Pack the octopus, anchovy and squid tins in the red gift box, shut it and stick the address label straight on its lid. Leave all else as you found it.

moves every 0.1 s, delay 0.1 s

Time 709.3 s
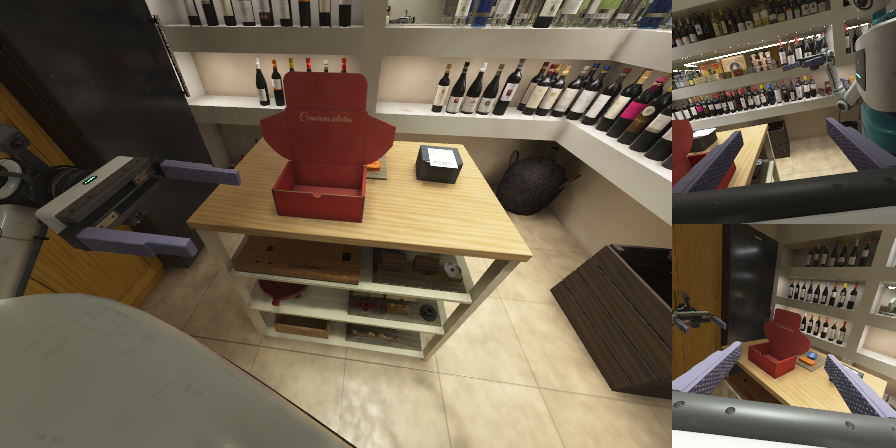C543 R567524285444507583583499556128e601591208 L459547313599507489489505401128e382584259 E528544

hold
R500498500 L500498500
R500492500e500492500 L500492500e500492500
R500484500e500483500 L500484500e500483500
R500477500e502478501 L500477500e499479501
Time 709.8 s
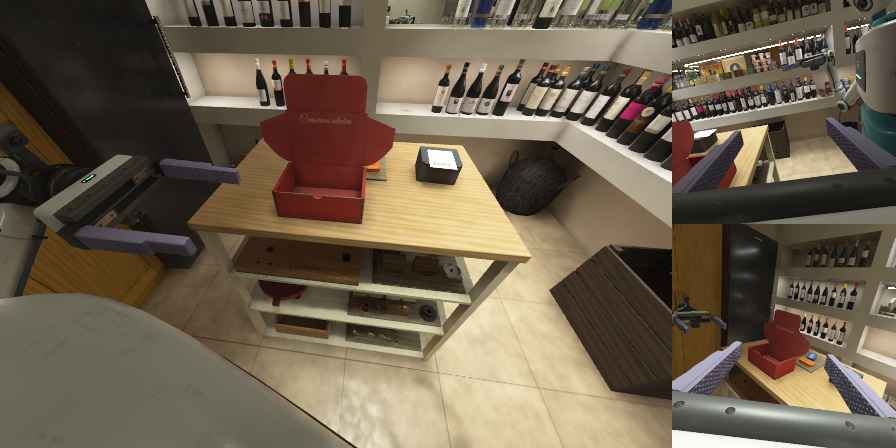C543 R567523285444507583583499556128e601592208 L459546313599507489489505401128e382585259 E528544

R500475500e504476502 L500475500e499478503
R500478500e502478501 L500478500e500479501
R500480500e500480500 L500480500e500480500
R500480500e499481500 L500481500e500481500
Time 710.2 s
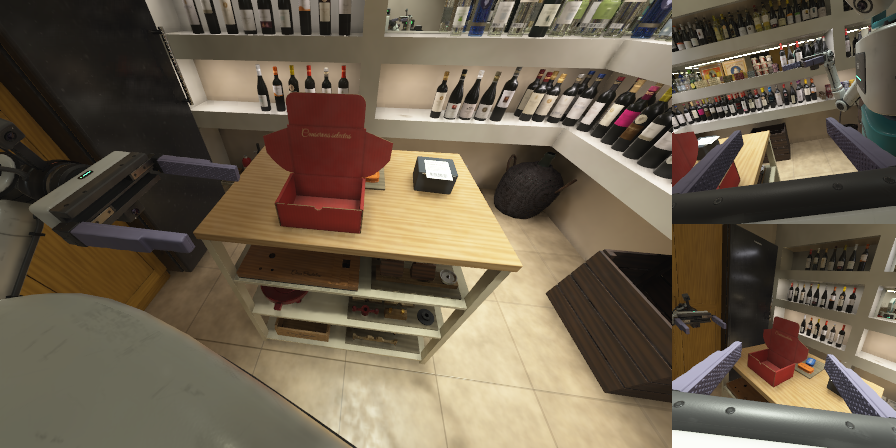C543 R567522285444507583583500556128e603590208 L459545313599507489489505401128e382585260 E528544

R500481500e499481499 L500481500e501481499
R500481500e499481499 L500481500e501480499
R500483500e497483499 L500483500e501481498
R500489500e494488498 L500489500e502485496
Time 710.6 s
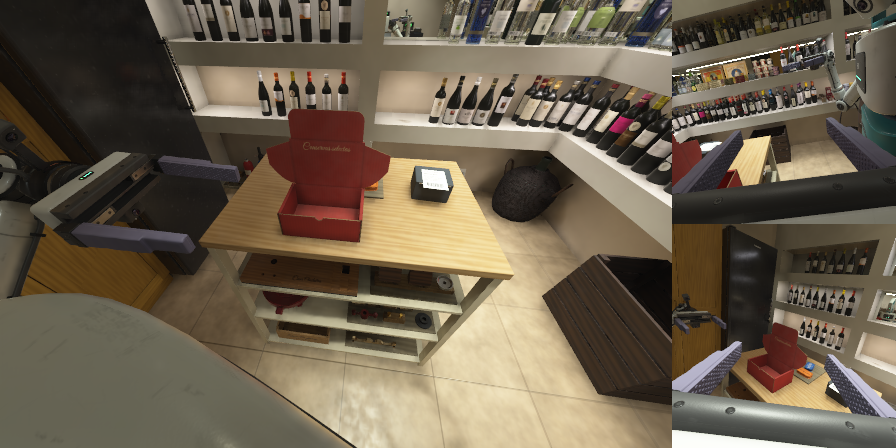C543 R567522285444507583583499556128e602591208 L459545313599507489489505401128e382585260 E528544

hold
hold
hold
R500499500
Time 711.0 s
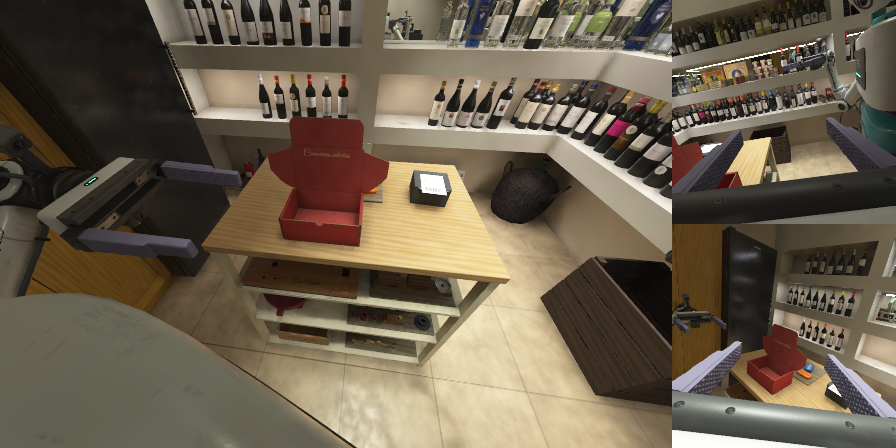C543 R567524285444507583583500556128e601591208 L459547313599507489489505401128e383585259 E528544

hold
E495500
E474499
E442498
E409496
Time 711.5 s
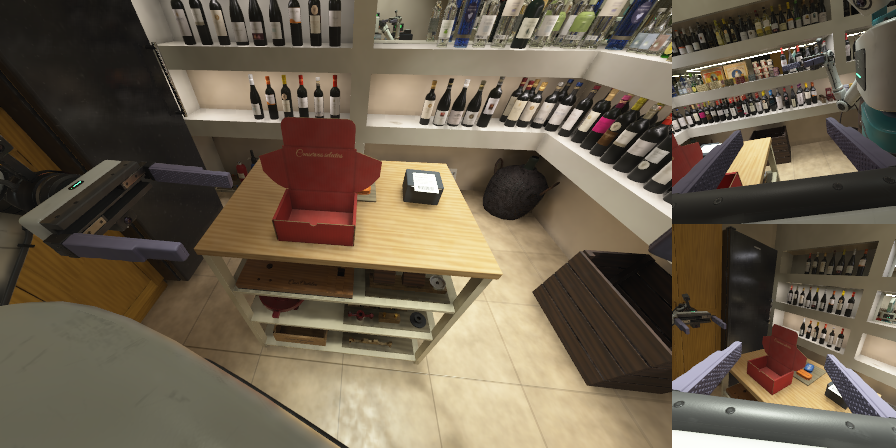C543 R564524289439507579579500561128e602591214 L454547311600507495495505400128e381584252 E524544

E388495
E383495
E397496
E427497
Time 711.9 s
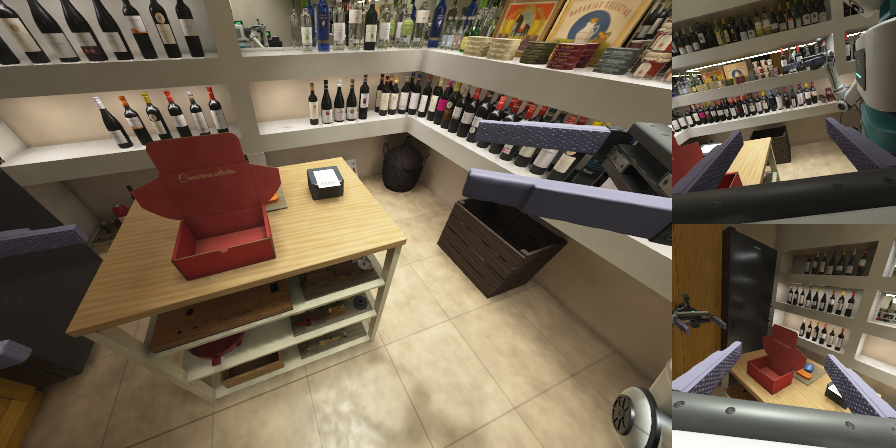C542 R531524313410507543543500590128e599591263 L423547282591507541541505409128e385585197 E497542

hold
hold
hold
hold
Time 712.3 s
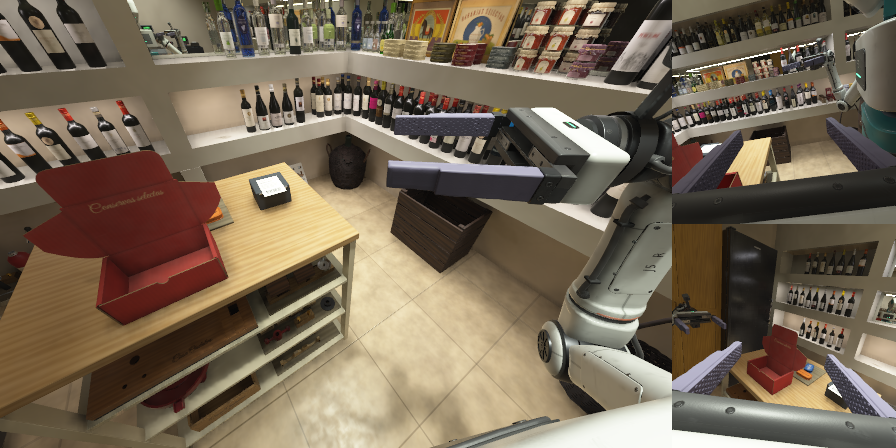C541 R515524318404507526526499597128e592592282 L415547267582507557557505418128e393585176 E486542

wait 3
B501500502
B505500510
B510500521
B515500532
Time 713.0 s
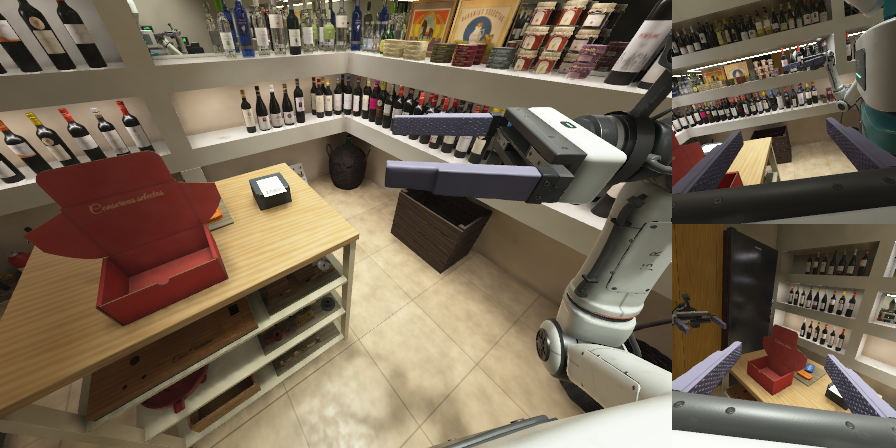C541 R515524318403507525525499597128e591592282 L415547267581507558557505418128e393585176 E486542

L499500500 B520501541
R499500500 B524501550
B527502558
R499500501 B530502565
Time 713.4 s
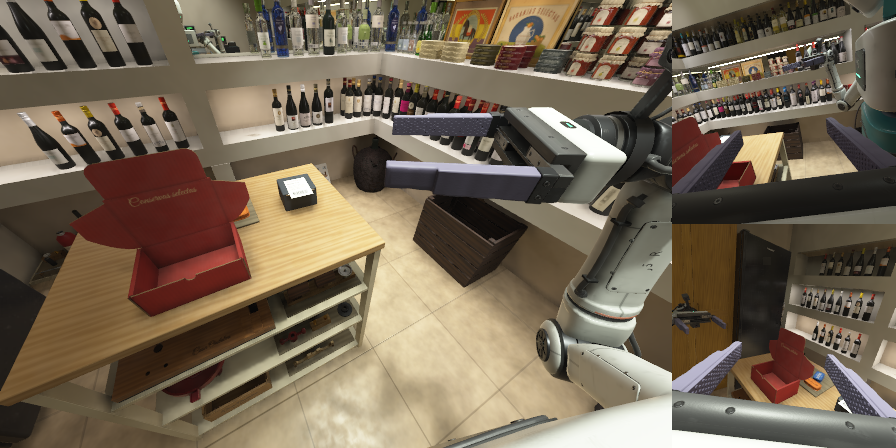C541 R515524318403507525525499597128e591592282 L415547267581507558558505418128e393585176 E486542

B533502570
B535502574
L500500500 B536503576
B536503576
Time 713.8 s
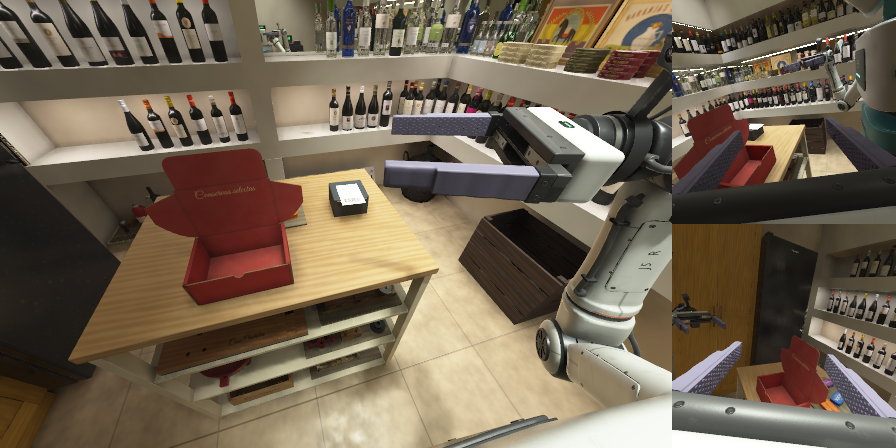C541 R515524318403507525525500597128e591591282 L415547267581507558558505418128e393585176 E486542

R499500499 B535502575
B534502573
B533502570
B531502564
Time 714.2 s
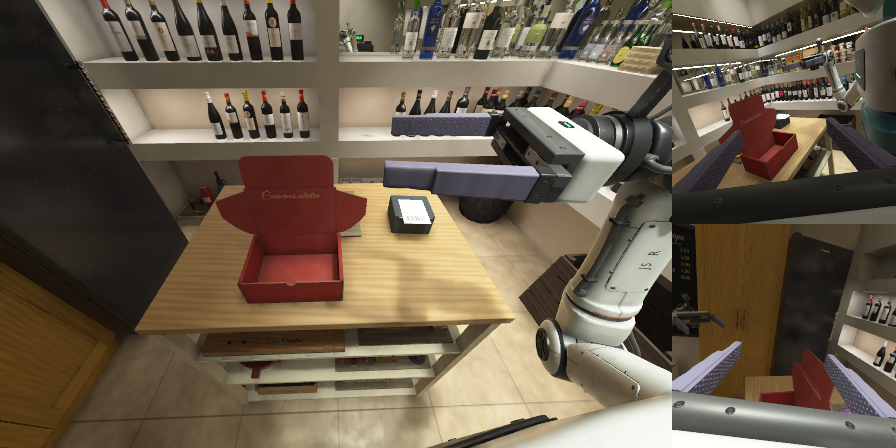C541 R514524318403507525525500597128e591592282 L415547267581507558558505418128e393585176 E486542

B527502557
B523501550
B519501541
L501500500 B514500531
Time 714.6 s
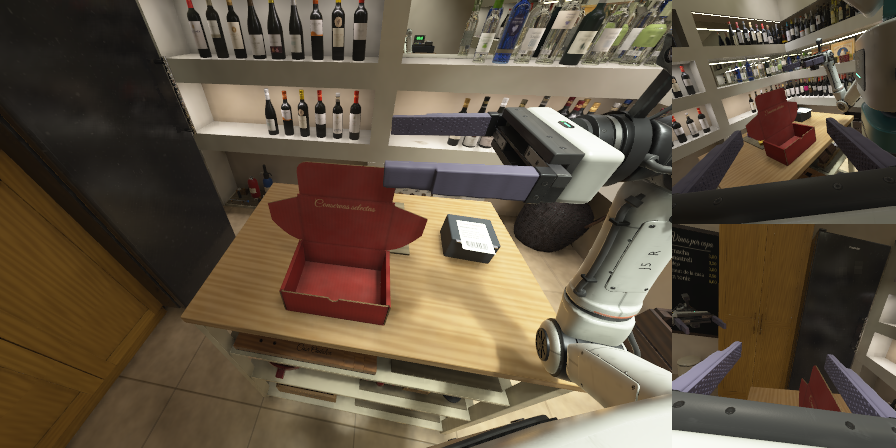C541 R514524318403507525525500597128e591592282 L415547267581507558558505418128e394585176 E486542

R501500500 B509500520
B504500509
R502499499 L501500500
hold
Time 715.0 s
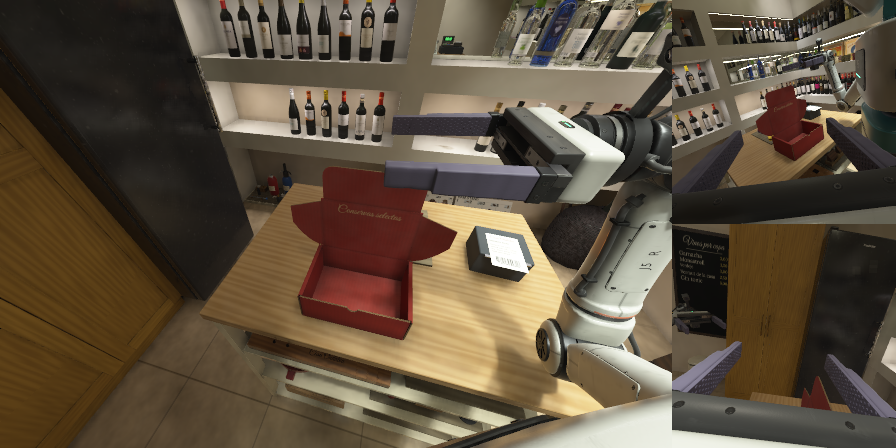C541 R515524318403507525525500597128e591592282 L415547267581507558557505418128e394585176 E486542

hold
hold
R509508520498499495500
R518516539496497490500
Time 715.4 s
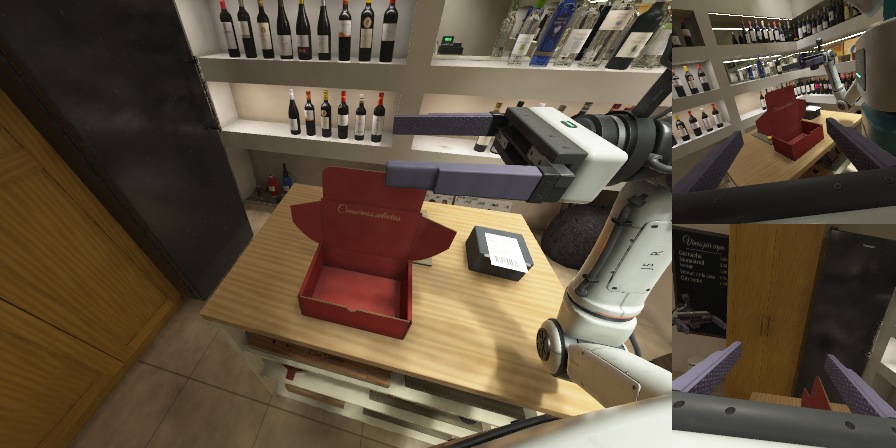C541 R515524318403507525525500597128e592591282 L415547267581507558557505418128e394585176 E486542

R521518547496497489500
R521517547496499489500
R522514547497502490500e508476516
R522513548497503491500e505477516
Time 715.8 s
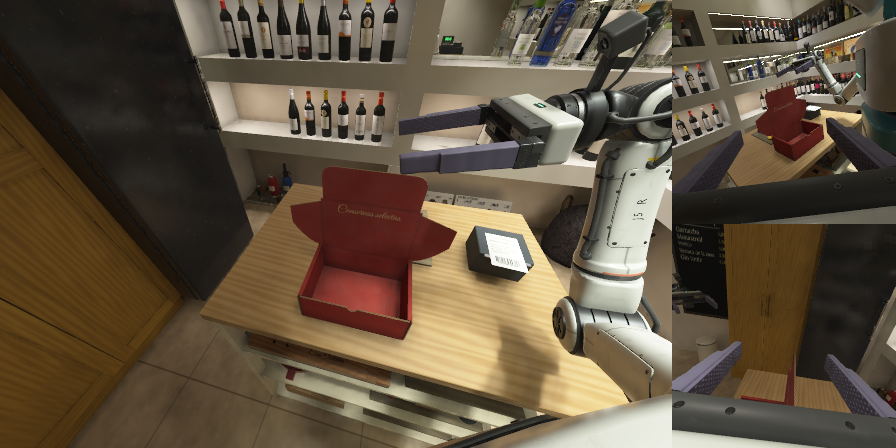C541 R524531336405523520521502598128e597582288 L415547267581507558557505418128e394585176 E486542

R521515548497504492500e504479514
R521519547498506492500e503483510
R520528541498505492500e502490505
R518537535498504493500e501497501
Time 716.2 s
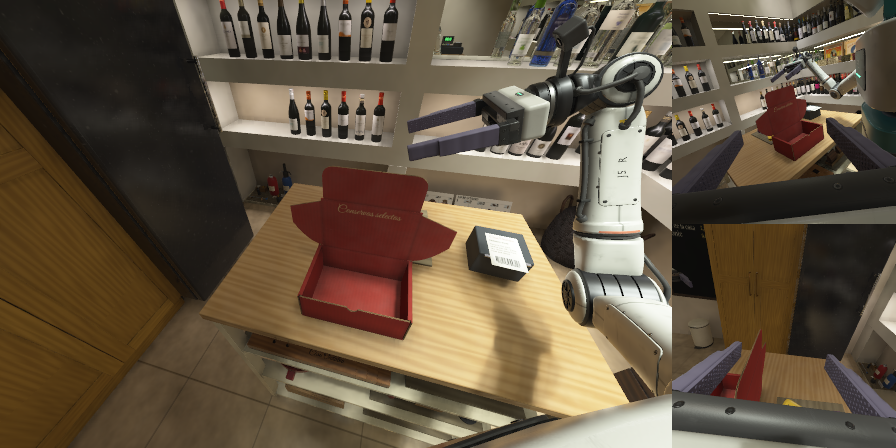C541 R534538357410536523526504596128e599573294 L415547267581507558558505418128e394585176 E486542

R516544528499503493500e501504497
R514549522499502493500
R513550518499501493500
R512550515500501494500
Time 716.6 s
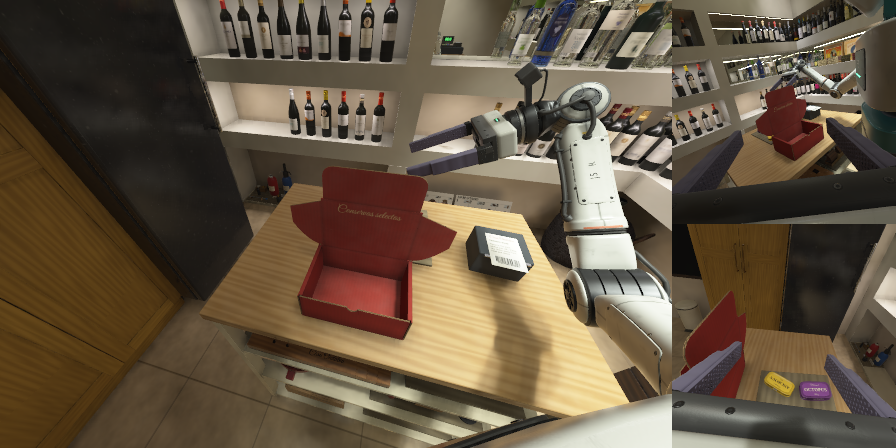C541 R541557370415546525530503595128e600573294 L415547267581507558557505418128e394585176 E486542

R512552513500500494500
R511553511499500494500e497509495
R511552509499500494500e496509496
R510549507500500494500e497508496
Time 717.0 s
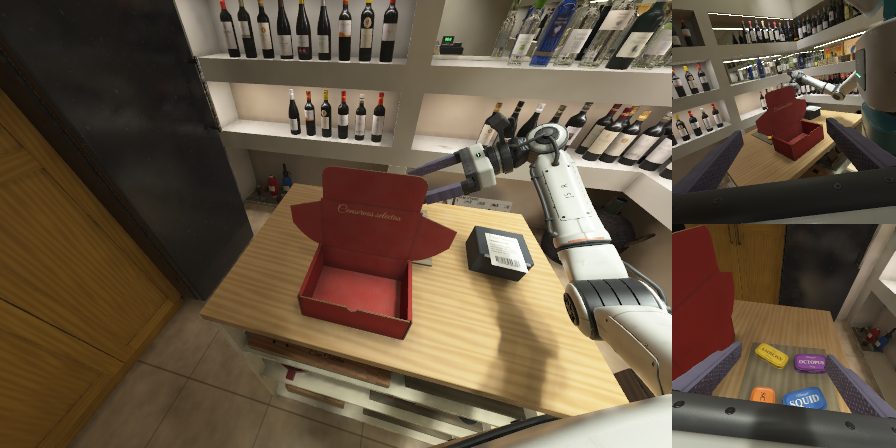C541 R547580376419553525530501595128e599577291 L415547267581507558557505418128e393585176 E486542

R506529505
R501509502500500499500
R500500500
hold
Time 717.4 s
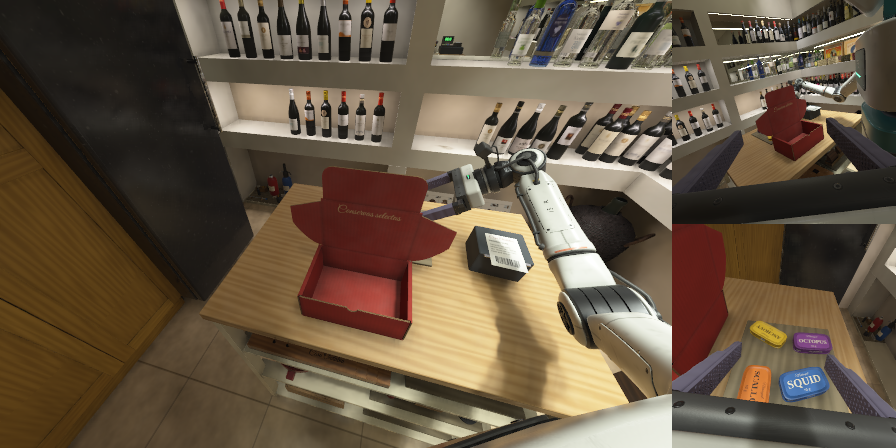C541 R549594378422557524529500596128e598579290 L415547267581507558557505418128e394585176 E486542

hold
hold
hold
R498498501499500499500
R496495502498501498500
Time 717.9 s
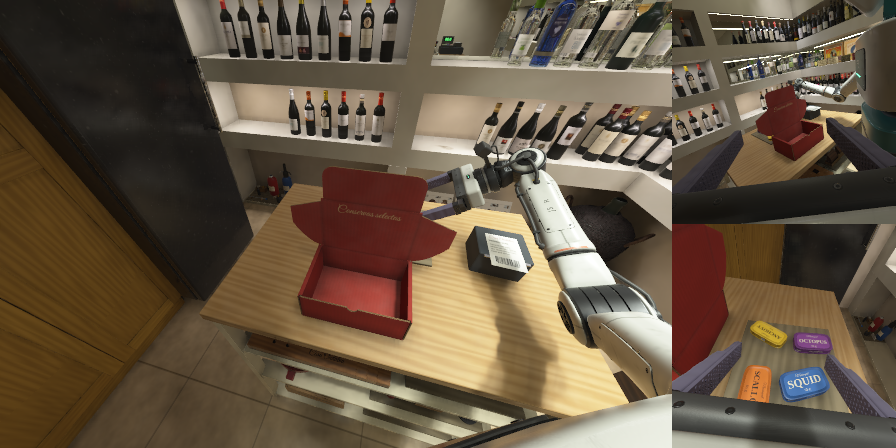C541 R549594378422557524529500596128e598579290 L415547267581507558557505418128e394585176 E486542

R494493503496502497500e501492506
R493490504495503496500e502487509
R493487506494504495500e501483511
R494484507493506494500e501479513
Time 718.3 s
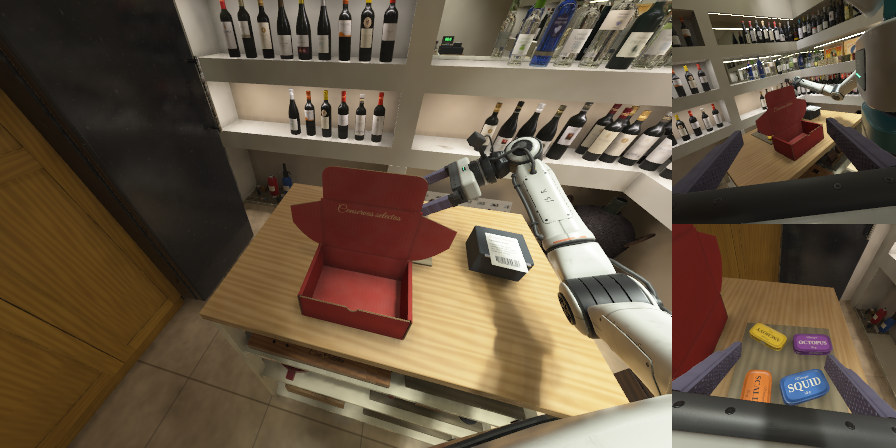C541 R547591379425562523532504595128e598575293 L415547267581507558557505418128e394585176 E486542

R496483507492508492500e501476515
R498481508491510491500e502473513
R502480509491513490500e502470513
R507479509492516490500e504468511
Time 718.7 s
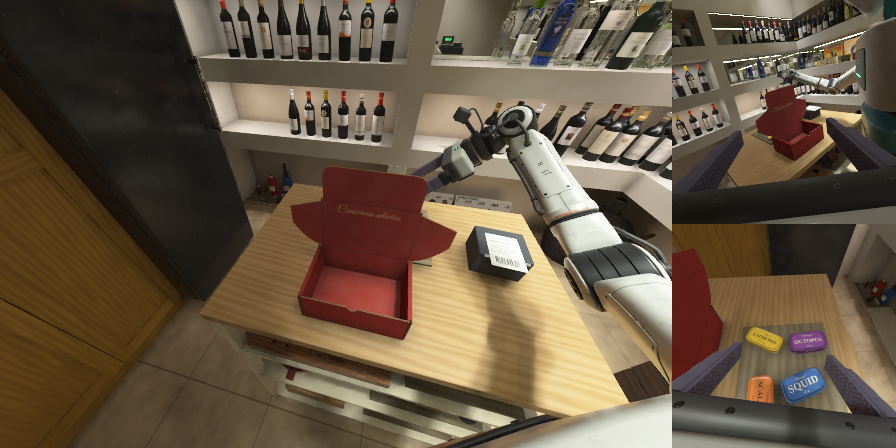C541 R545583382436573522544512589128e599564299 L415547267581507558557505418128e394585176 E486542

R513478509493518490500e505466509
R518477510494521490500e505465507
R524476510494524490500e506464503
R529476509496526491500e508465500
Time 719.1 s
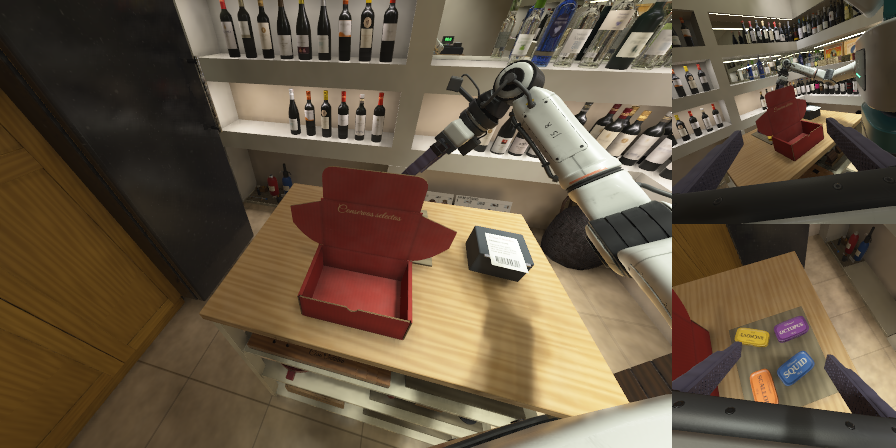C541 R550573387455585528569512571128e601549303 L415547267581507558557505418128e394585176 E486542

R535475508497527492500e508466498
R538475506498528493500e508468495 Le500500500
R539476505500529495500e508471494
R540477503501528496500e509474491
